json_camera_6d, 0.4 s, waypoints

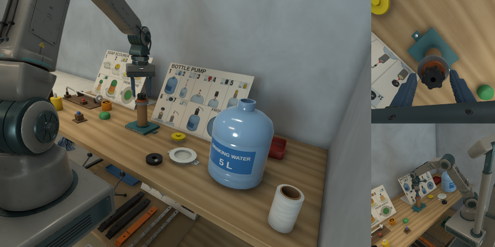R -186 -128 885, -5 91 41, -95 9 -31, 52. Base. Camera 429, 5 -91 -42
{"arm": {"position": [-0.186, -0.128, 0.885], "rotation": [0.318, 0.408, -0.856, -0.947, 0.090, -0.309], "gripper": 0.052}, "base": [0.000, 0.000, 0.000]}

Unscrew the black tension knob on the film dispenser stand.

{"arm": {"position": [-0.187, -0.127, 0.886], "rotation": [-0.536, 0.330, -0.777, -0.843, -0.266, 0.468], "gripper": 0.052}, "base": [0.000, 0.000, 0.001]}
